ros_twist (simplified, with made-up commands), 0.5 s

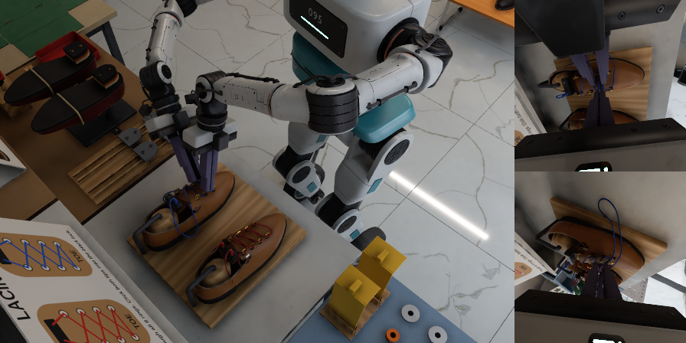R 531 29 118, 12 73 -67, -92 -18 -36, 12. L 521 73 123, 32 20 -92, -92 -17 -36, 2. Base. Camera 738 679 1071, -29 -49 -82, -82 57 -4

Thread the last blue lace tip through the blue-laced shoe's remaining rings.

right_twist: {linear: {x: -0.005, y: 0.024, z: 0.002}, angular: {x: -0.40, y: -0.09, z: -0.15}}
right_gripper: {position: 0.012}
left_twist: {linear: {x: -0.006, y: 0.014, z: 0.007}, angular: {x: -0.28, y: -0.05, z: -0.10}}
left_gripper: {position: 0.000}
cmd_vel: {linear: {x: 0.000, y: 0.000}, angular: {z: 0.000}}
